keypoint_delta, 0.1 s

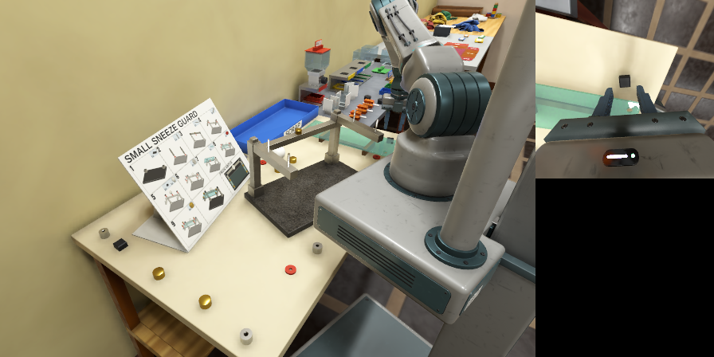R 475 561 1174, 0 100 1, 95 0 -30, 42. Base. Camera 630, -1 56 83, 100 2 0

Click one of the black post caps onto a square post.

R500504499500500501500500501 B500500500
